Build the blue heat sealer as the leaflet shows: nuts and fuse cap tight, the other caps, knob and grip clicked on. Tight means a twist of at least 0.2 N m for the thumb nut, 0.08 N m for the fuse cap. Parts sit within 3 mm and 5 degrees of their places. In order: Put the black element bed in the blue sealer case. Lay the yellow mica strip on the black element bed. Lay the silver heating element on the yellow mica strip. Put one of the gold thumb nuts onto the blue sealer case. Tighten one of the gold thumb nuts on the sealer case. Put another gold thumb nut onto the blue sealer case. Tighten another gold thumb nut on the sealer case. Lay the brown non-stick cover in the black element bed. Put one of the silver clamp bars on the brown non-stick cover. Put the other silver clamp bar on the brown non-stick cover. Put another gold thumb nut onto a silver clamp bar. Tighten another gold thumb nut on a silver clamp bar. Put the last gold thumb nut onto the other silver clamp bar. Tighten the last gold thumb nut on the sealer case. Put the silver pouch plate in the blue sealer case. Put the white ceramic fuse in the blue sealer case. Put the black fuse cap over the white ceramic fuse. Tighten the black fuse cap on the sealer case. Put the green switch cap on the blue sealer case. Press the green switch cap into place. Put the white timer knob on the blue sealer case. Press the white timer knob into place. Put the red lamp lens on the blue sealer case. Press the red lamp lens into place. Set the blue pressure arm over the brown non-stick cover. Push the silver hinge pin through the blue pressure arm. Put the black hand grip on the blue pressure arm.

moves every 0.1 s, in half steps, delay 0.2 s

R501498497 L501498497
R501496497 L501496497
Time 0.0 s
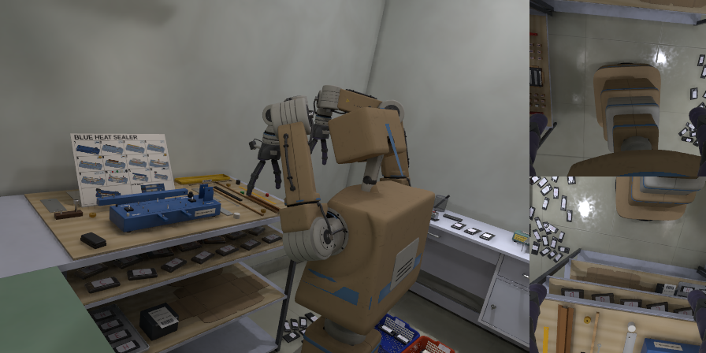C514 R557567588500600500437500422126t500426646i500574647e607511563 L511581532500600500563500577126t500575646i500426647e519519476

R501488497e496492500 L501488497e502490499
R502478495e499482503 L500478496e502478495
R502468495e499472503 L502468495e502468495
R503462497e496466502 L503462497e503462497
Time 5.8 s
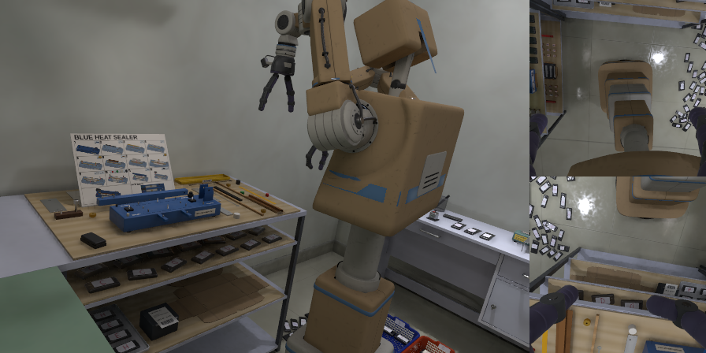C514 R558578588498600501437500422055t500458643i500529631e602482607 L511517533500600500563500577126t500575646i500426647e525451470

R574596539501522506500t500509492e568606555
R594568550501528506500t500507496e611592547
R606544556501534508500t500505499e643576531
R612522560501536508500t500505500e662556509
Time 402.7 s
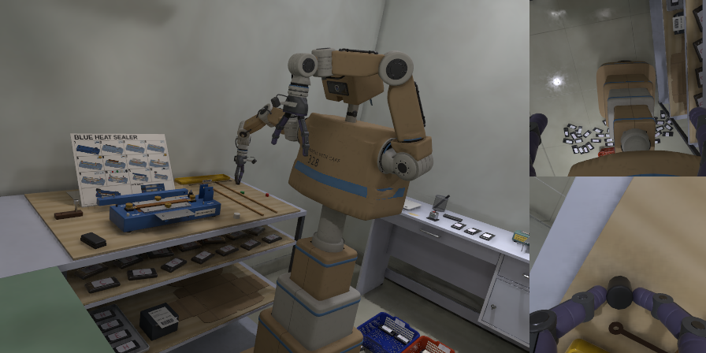C514 R484639749500600500471500404022t500482646i500521647e514539707 L524543523500600500442500581126t500575646i500426647e590477521

Rt500515494i500477491
Ri500478491
hold
hold
hold
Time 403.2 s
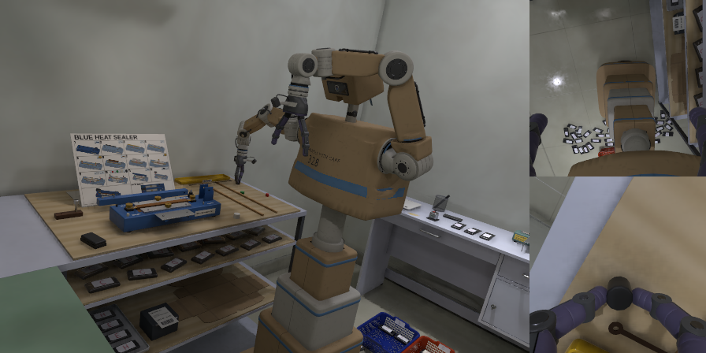C514 R484639749500600500471500404019t500483646i500519646e514539707 L524543523500600500442500581126t500575646i500426647e590477521

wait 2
R503492497
R501484497
R502474499
R502464499
R504468498
R504482498
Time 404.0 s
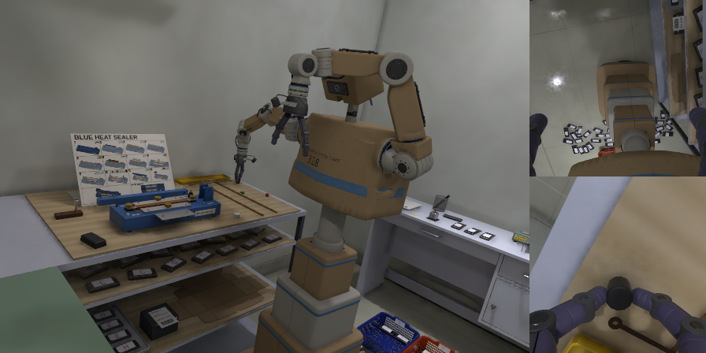C514 R484636749500600500471500404019t500483646i500519646e515536707 L524543523500600500442500581126t500575646i500426647e590477521

hold
hold
hold
hold
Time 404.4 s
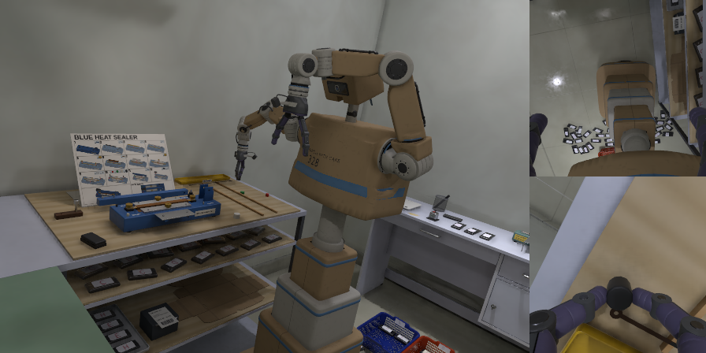C514 R484633749500600500471500404019t500483646i500519646e515535707 L524543524500600500442500581126t500575646i500426647e590477521

R504492498 L505494498
R504482498e495484498 L504484498e500486504
R504466498e492466497 L504468500e500470504
R504452498e492454497 L504454500e499460507
R503444497e495448498 L504446498e500458509
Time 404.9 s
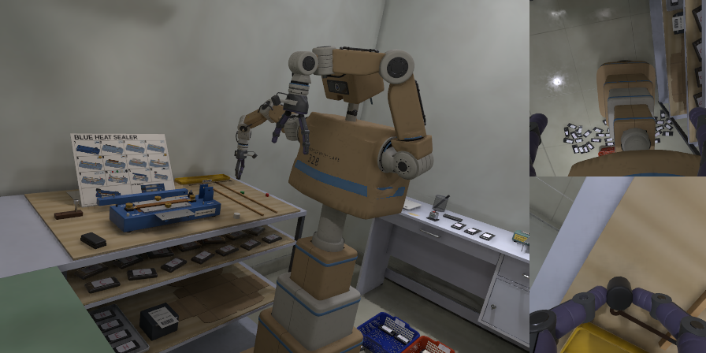C514 R484630749500600500471500404019t500483646i500519646e515531707 L524540524500600500442500581126t500575646i500426647e590473521

R504446498e497450497 L504448498e497458508
R504450498e495456498 L504452500e497458503
R504454498e495460498 L504456500e497458503
R504454498e495458498 L504456498e498458505
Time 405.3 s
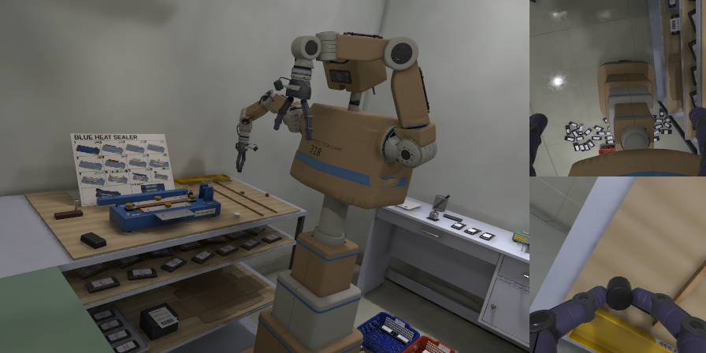C514 R484619749500600500471500404019t500483646i500519646e515520707 L524529523500600500442500581126t500575646i500426647e591464522

R504456498e495460498 L504458498e497460503
R504454498e495460498 L504456498e497460503
R504456498e493462499 L504458500e497460503
R502466499e490468498 L504468500e496460500
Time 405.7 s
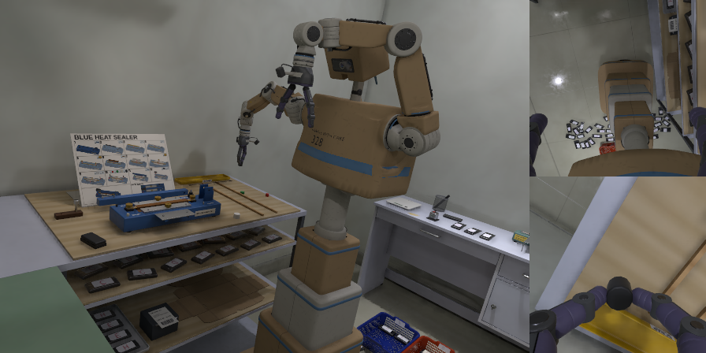C514 R484610748500600500471500404019t500483646i500519646e514510707 L524520523500600500442500581126t500575646i500426647e591455522

R504482498e490484498 L504484498e496474500
Re493496499 Le496492502
hold
hold
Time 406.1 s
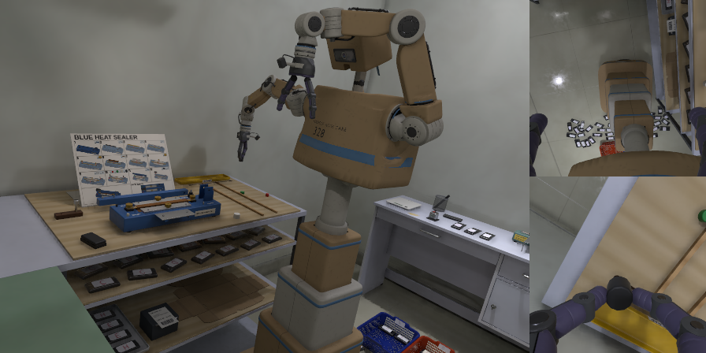C514 R484606748500600500471500404019t500483646i500519646e514505706 L524516523500600500442500581126t500575646i500426647e591449522

hold
R493496470500492500500 L504496500
R481496438500484500500
R471494410500478500500
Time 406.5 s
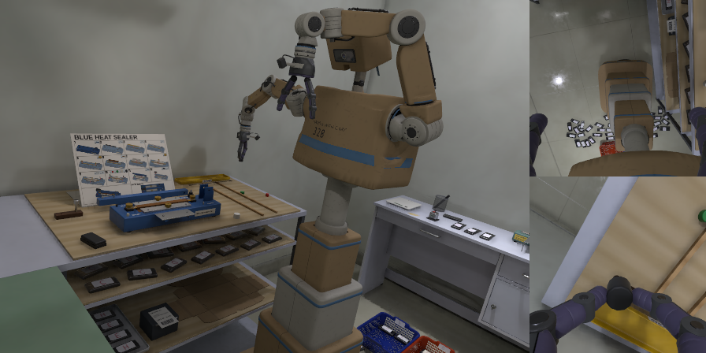C514 R483606746500600500473500404019t500483646i500519646e514504706 L524516524500600500442500581126t500575646i500426647e591449522

R464496394498472501500
R460496386498470501500
R459496383500468500500
R458496381500468500500
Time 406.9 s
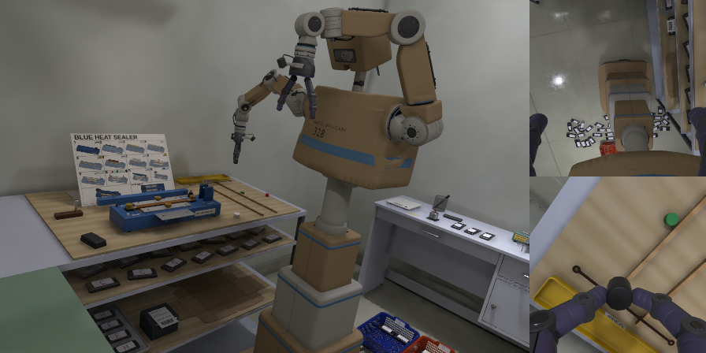C514 R475606725499600500492500400019t500484646i500519646e514498705 L524516523500600500442500581126t500575646i500426647e591449522

R460498384498468501500
R460498384497468499500
R461496382497468499500
R461496384500470500500
